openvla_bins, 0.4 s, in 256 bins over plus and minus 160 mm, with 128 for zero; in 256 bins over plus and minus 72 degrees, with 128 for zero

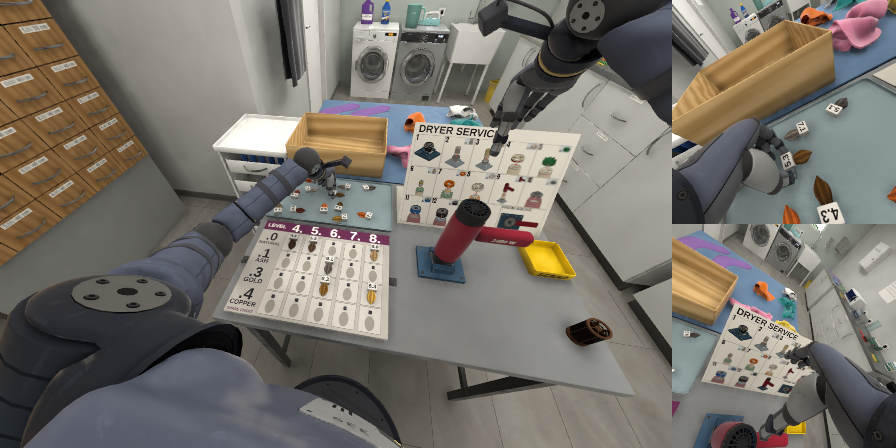R 306 -169 425, 0 66 75, 46 -67 58, 96, tips 15 -12 123, 21 106 124, 4 106 125, -13 107 122, -28 104 102. L -10 -116 806, 20 67 71, -13 74 -66, 12, tips 15 -28 125, 15 -67 125, 6 -43 74, -10 -40 66, -21 -40 59. Base. Head 27 49. Camera 549, 0 -66 -75

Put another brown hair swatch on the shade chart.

128 128 128 128 128 128 255 128 128 128 128 128 128 128 128 128 128 128 128 128 128 128 128 122 119 128 129 129 0 129 123 127 129 133 127 128 128 128 128 128 128 128 128 128 128 128 128 128 128
